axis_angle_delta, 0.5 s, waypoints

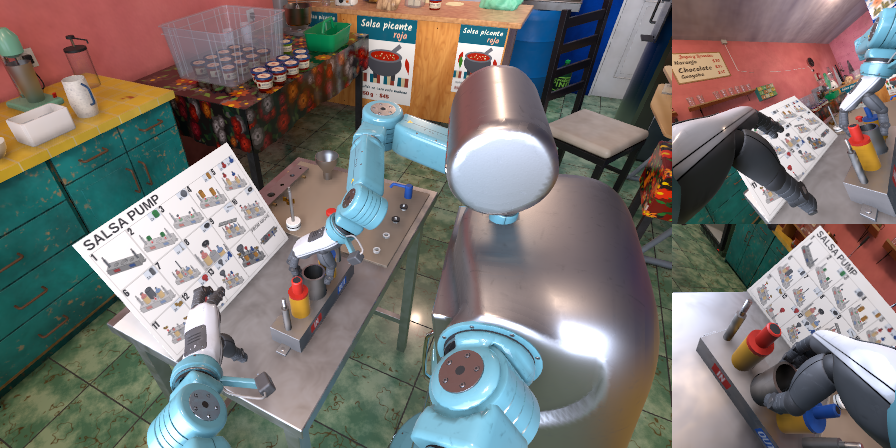R 433 -23 92, 0 0 -100, 99 15 0, 42, tips 15 19 124, 21 75 125, 4 76 125. L 488 193 176, 15 -62 -77, -64 53 -56, 96, tips 15 12 123, 21 -106 124, 4 -106 125. Base. Camera 153 509 730, 30 -71 -63, -93 -36 -3

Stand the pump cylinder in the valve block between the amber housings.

right position: -0.1 0.0 -0.2; gripper: 4.9; thumb: 0.0 -0.4 0.0; index: 0.0 0.4 0.0; middle: 0.0 0.3 0.0
left position: 0.0 0.0 0.0
base: 0.0 0.0 0.0
